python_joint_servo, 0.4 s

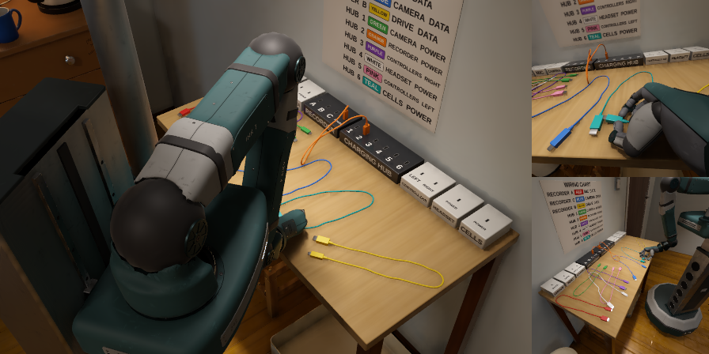R joints -82 78 129 -85 62, 83 413 -2, -45 60 -66, 80 60 1, 1, tips 18 35 105, 18 60 107, 6 44 65. Torso joints 699. Base. Camera 335 -365 897, -25 69 -68, 95 29 -5
arm.servo_j([-1.426, 1.357, 2.247, -1.481, 1.078])
arm.gripper.move(0.001)
arm.move_thumb(0.018, 0.035, 0.105)
arm.move_index(0.018, 0.060, 0.107)
arm.move_middle(0.006, 0.044, 0.065)
torso.move(0.699)
base.move(0.000, 0.000, 0.000)

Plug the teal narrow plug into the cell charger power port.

arm.servo_j([-1.426, 1.396, 2.226, -1.541, 1.132])
arm.gripper.move(0.000)
arm.move_thumb(0.018, 0.039, 0.104)
arm.move_index(0.019, 0.054, 0.105)
arm.move_middle(0.006, 0.045, 0.063)
